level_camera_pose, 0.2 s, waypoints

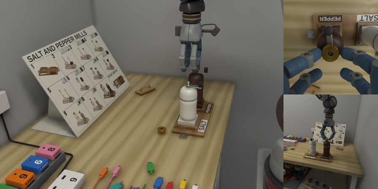R 149 358 940, 0 100 0, -35 0 -94, 27, tips 19 -20 146, 18 23 146, -18 23 146, -18 -22 146. Base. Camera 1376, -2 44 90, 100 6 0
R537590485500600500465500406027t500500500i500500500m500500500r500500500 B500500500

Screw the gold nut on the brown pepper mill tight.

R537590485500600500465500406025t499502500
